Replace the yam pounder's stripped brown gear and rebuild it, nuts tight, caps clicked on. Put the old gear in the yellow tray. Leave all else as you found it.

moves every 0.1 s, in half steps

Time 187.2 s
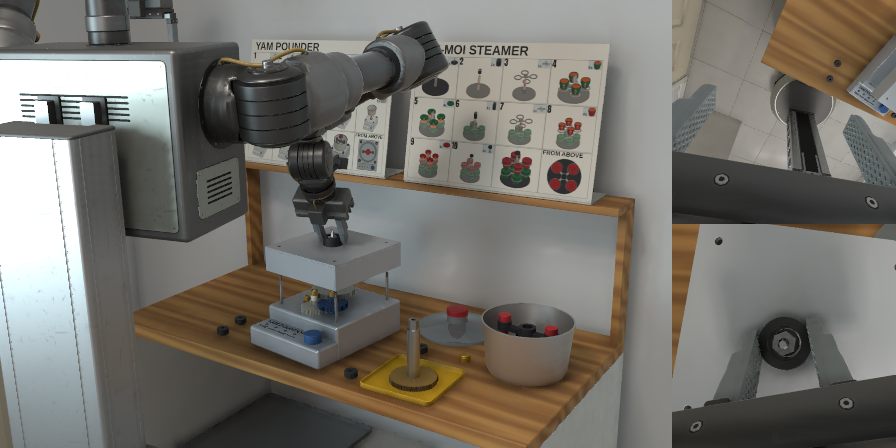C516 R497622656518587547594500465039e535526616 L398530708500600500592500461110e362467656

R499504497e499508502
hold
R499496497
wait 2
R498504499
R498514499
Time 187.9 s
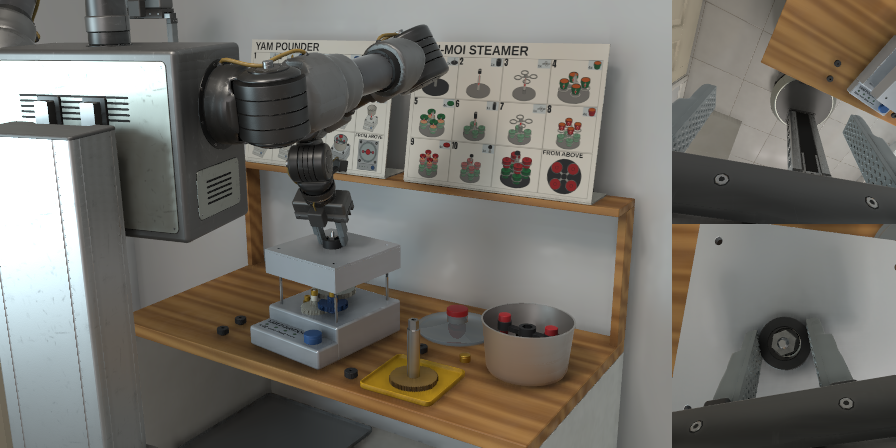C516 R497623656518587547594500465039e535528616 L398530708500600500592500461110e362467656

R501530498
R501540498e499530502
R499544497
R498538499
R499528497
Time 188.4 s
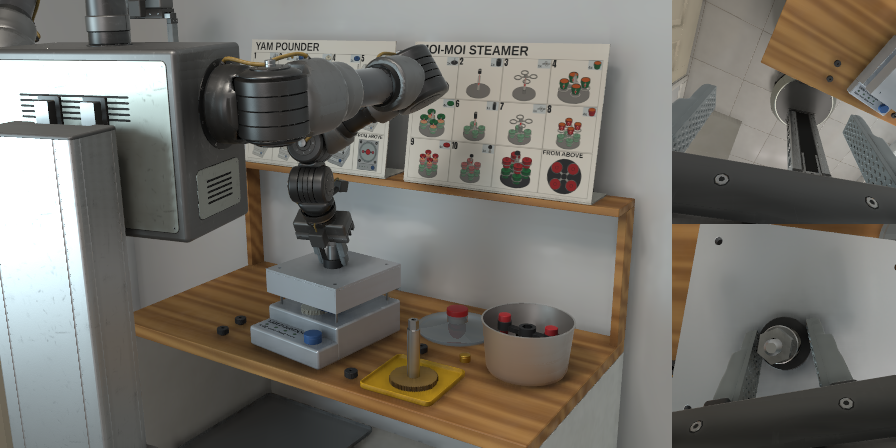C516 R497634656518587547594500465039e535537617 L398530708500600500592500461110e362467656

R499518497
R499514497
R499512497
R499512497
R499510497
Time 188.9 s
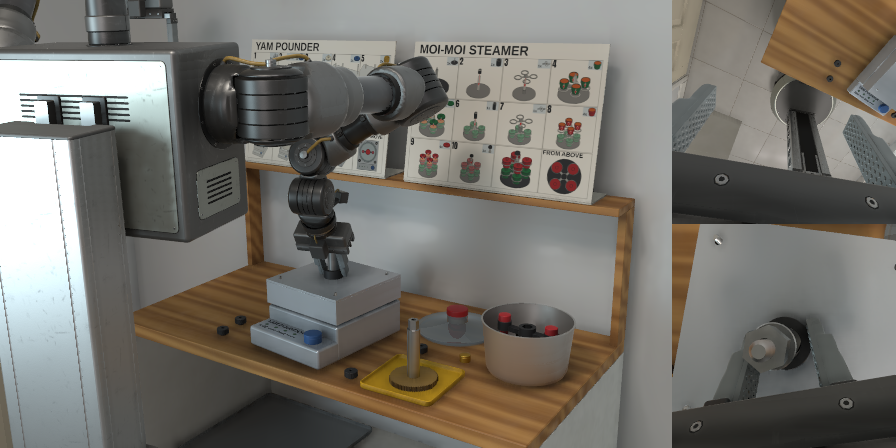C516 R497639656518586547594500465039e535542616 L398530708500600500592500461110e362467656

R498506499
hold
hold
hold
R498500499
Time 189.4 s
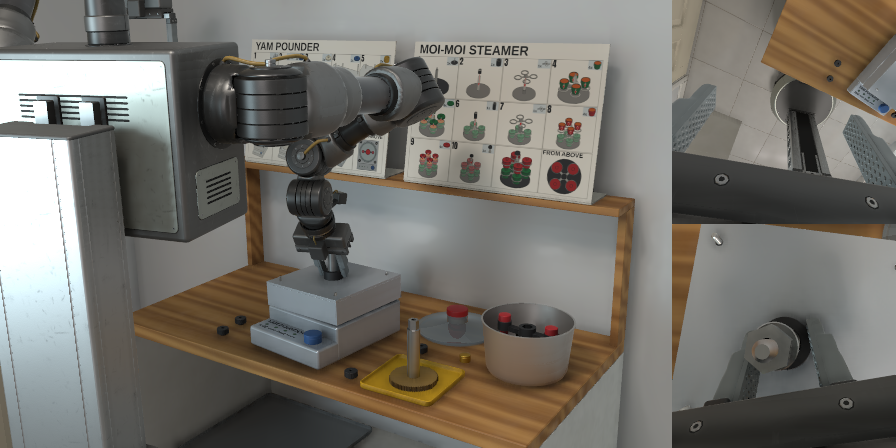C516 R497640656519587546594498465039e534542617 L398530708500600500592500461110e362467656

R498498499
R500498500
R502500501
R499500502
hold
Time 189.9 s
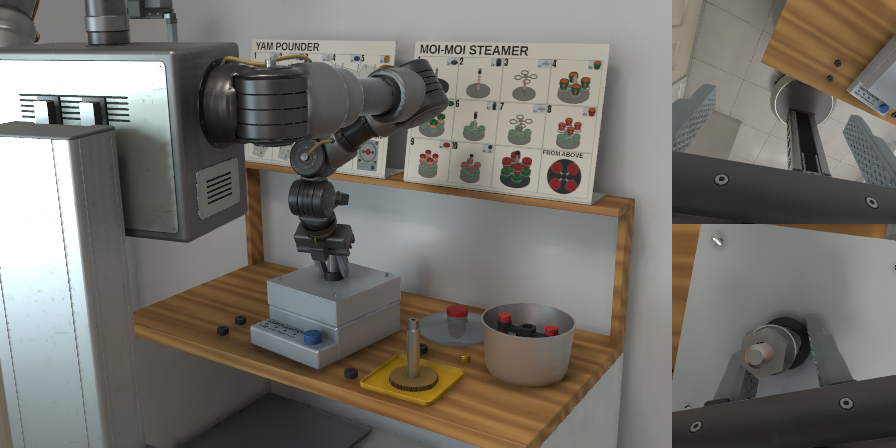C516 R497640656518586547594500465039e535542616 L398530708500600500592500461110e362467656

R496496499
R494496498
R495496496
R498496495
hold
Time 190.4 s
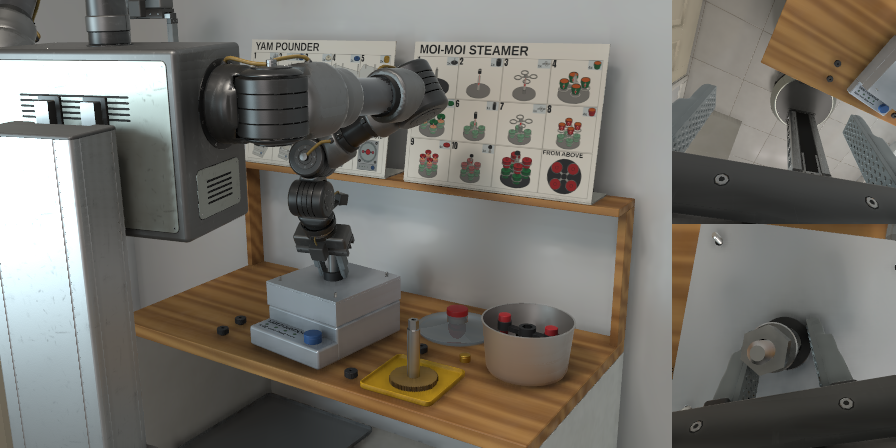C516 R497640656518586547594500465039e535542616 L398530708500600500592500461110e362467656

R500498494
R502498494
R503496497
R500496500
R498496499
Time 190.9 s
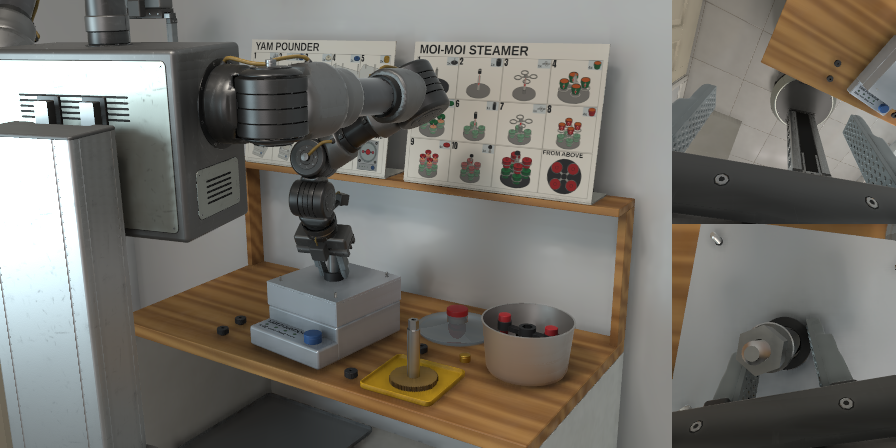C516 R497640656518586547594500465039e536543616 L398530708500600500592500461110e362467656

hold
R498498499
hold
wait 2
R498500499500500500522
hold
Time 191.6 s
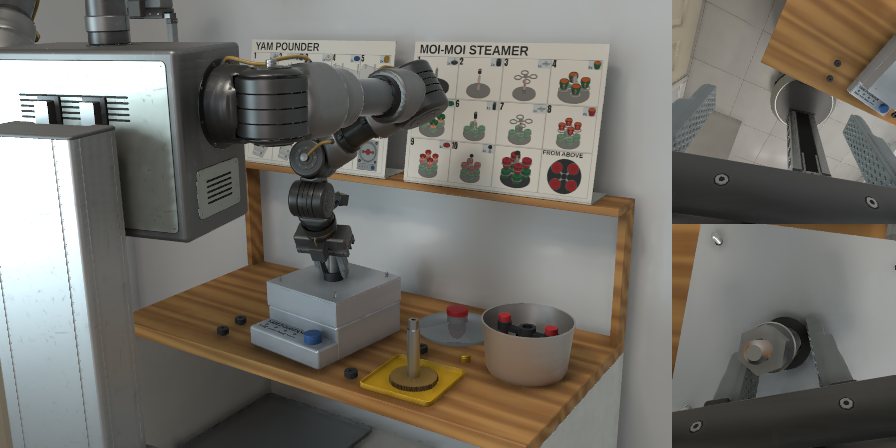C516 R497641656518586547594500465039e535543616 L398530708500600500592500461110e362467656

hold
R501500498
hold
hold
hold
hold
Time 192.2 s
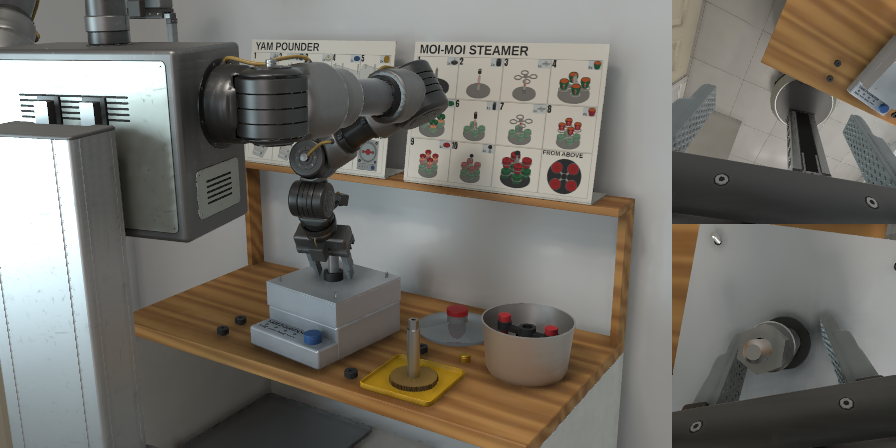C516 R497641656518586547594500465061e535543616 L398530708500600500592500461110e362467656

R500486500
R500468500
R500450500e497454503
R498440499e497442501
R500436500e498442499 Le500498500
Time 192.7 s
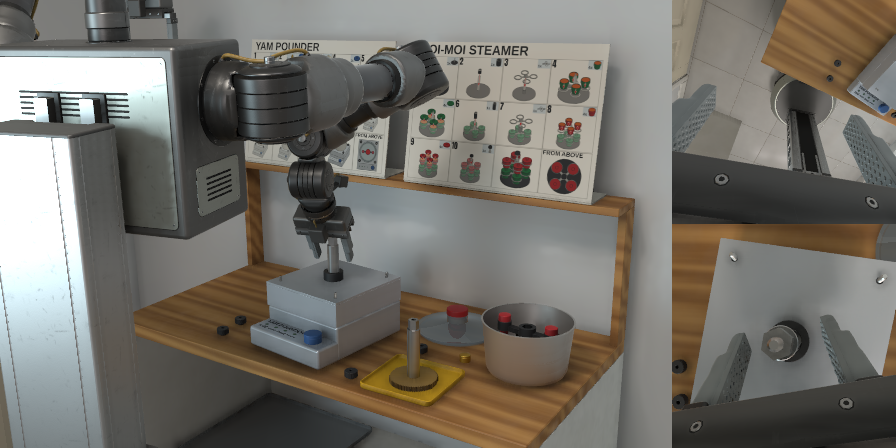C516 R497629656518586547594500465061e535534616 L398529708500600500592500461110e361466657

R500432500
R501436498
R502430501497502501489
R502434494495516502500
R503438488492534503500e465424507
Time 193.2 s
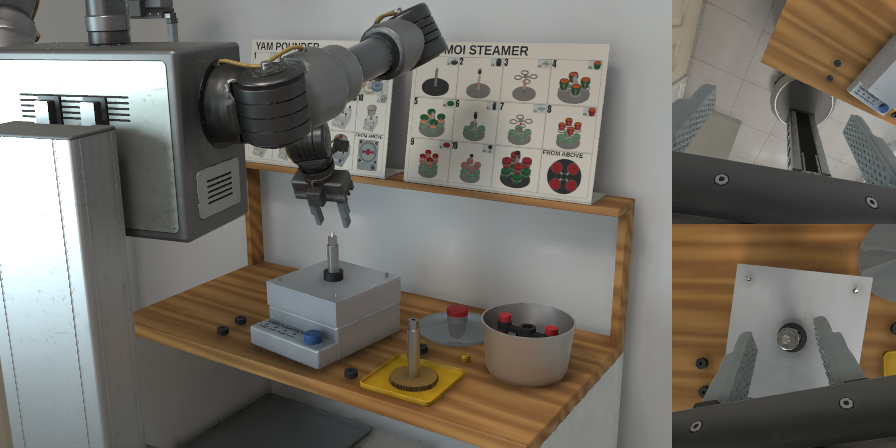C516 R498611655520588544590501457050e534518615 L398530708500600500592500461110e362466656

R507468466489548506500e452430513
R511502440486558507500e462462515
R514538411485568511500e481504516
R519564393485580516500e502538512
R520582390487586521500e523562501
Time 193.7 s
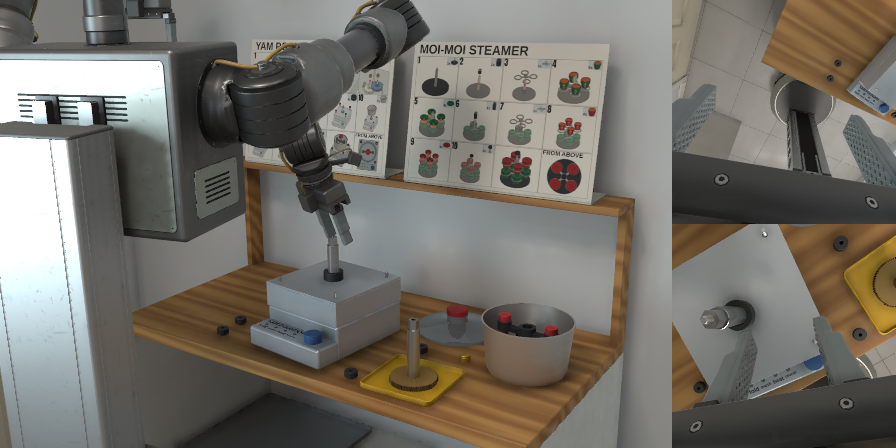C516 R501618634529594516547501412050e527513618 L398530708500600500592500461110e362466656

R517590393491586522500
R512592395493586523500
R510592399497586523500e575602452
R508596404502588522500
R504600420506586524500
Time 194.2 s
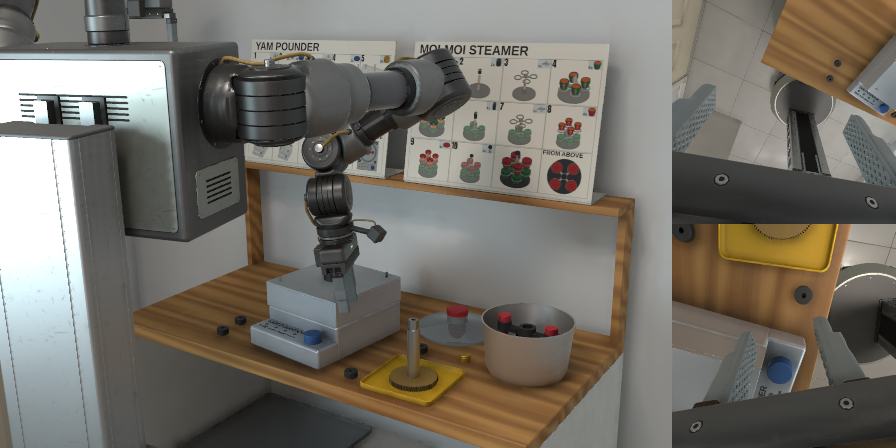C516 R504644607511599497468501405050e544538608 L398530708500600500592500461110e362466656

R500602451509580521500e569608407
R502598479509568516500e545596419
R501572496507542509500
R499544502505516504500
R496518505
